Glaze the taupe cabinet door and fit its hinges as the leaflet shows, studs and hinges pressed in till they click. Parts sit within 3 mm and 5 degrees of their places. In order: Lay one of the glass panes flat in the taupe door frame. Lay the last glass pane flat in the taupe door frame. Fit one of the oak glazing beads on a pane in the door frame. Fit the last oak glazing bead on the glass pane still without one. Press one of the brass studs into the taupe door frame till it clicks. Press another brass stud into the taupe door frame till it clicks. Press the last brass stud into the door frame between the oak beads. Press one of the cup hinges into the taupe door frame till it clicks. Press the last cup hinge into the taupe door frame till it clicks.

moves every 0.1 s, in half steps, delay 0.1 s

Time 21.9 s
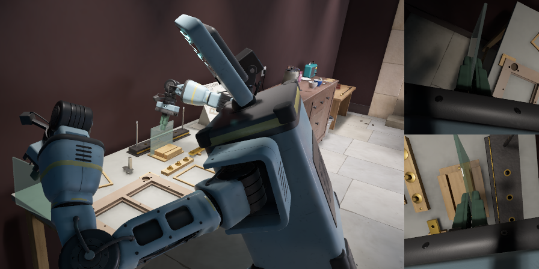C522 R462647623480593471417500555004e540604601 L406610426446581522538500592003e462610357

hold
R500468500 L519508525504502497500
R498436500 L540516553511504495500
R498410498500502500500e492456501 L553522573513506494500
R497402490500506500500 L560526584515506490500
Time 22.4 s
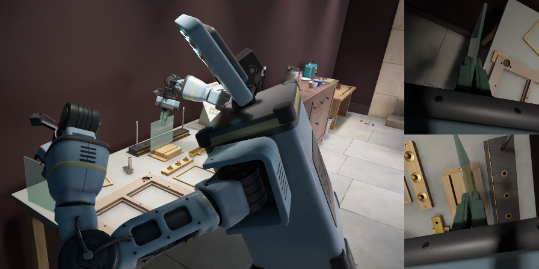C522 R462636623480594471417500556004e538599601 L413614436449581529540493591003e460613361

R492412469500522502500 L565528589518506488500
R487434446499536504500 L565528589517508490500
R486458434499544506500 L565528589515508490500
R485472430497548506500 L565526589515508490500
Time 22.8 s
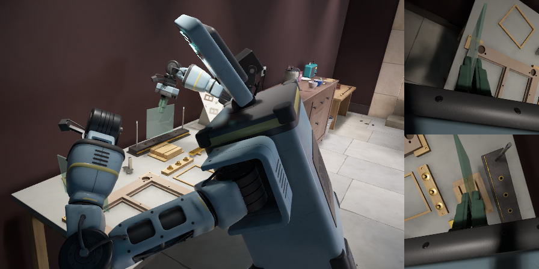C522 R460621612472593477433498574003e545595603 L427620456458581541544478587003e457620371

R485480430496548503500 L565528589517508490500
R485480430498548504500 L563528587517506490500
R485480430498548504500 L565528587517506490500
R487480430498548504500 L565526587517508490500
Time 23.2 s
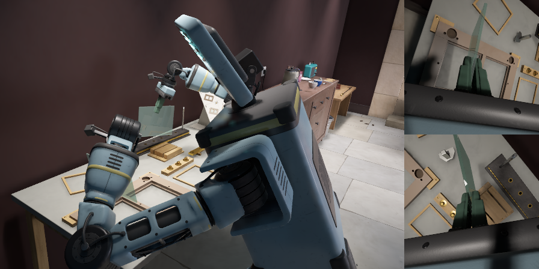C522 R456617597463592487464498593003e549595604 L441626475466577553545464581003e456629384

R489480430498548504500 L565526587517508490500
R489480432498548504500 L565526587517508490500
R489482432498548504500 L566526585515508490500
R488482434498546504500 L562524581515506490500
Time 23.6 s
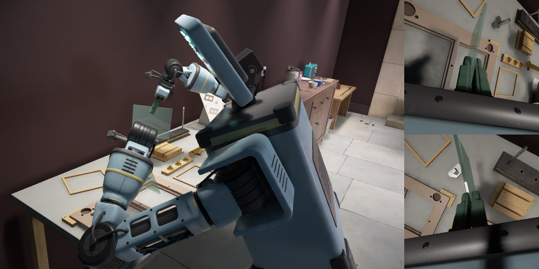C522 R454613582458591501500499600003e545594603 L456632495475572564546450574003e459638398

R490484448499536504500e469484490 L550520567513506492500
R495488463500526502500 L536514547511504495500
R499492480498514502500 L519506523506502497500
hold
